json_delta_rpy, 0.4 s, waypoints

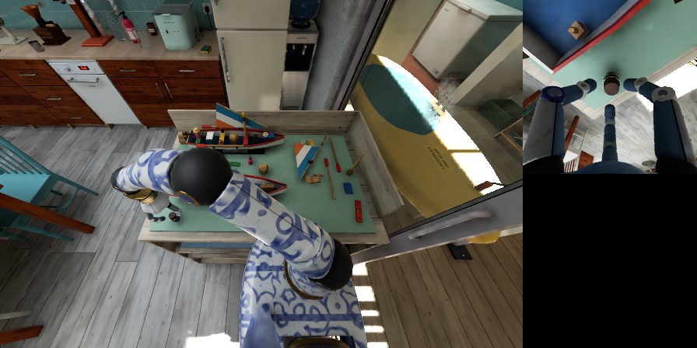R 261 513 935, 1 0 -100, -94 -33 -1, 46, tips 0 -31 147, 27 16 147, -27 15 146. Base. Head 0 57. Camera 10 151 1593, 55 0 -84, 0 -100 0

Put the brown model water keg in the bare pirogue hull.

{"arm": {"position": {"x": -4.5, "y": 0.5, "z": -36.5}, "rotation": {"roll": 0.0, "pitch": 0.5, "yaw": 0.5}, "grip": 0.27, "thumb": {"thumb_x": 0.0, "thumb_y": 2.5, "thumb_z": -1.1}, "index": {"index_x": -4.2, "index_y": -2.8, "index_z": -1.3}, "middle": {"middle_x": 3.5, "middle_y": -2.3, "middle_z": -1.1}}, "base": {"forward": -0.1, "left": 0.0, "turn_left": 0.0}}
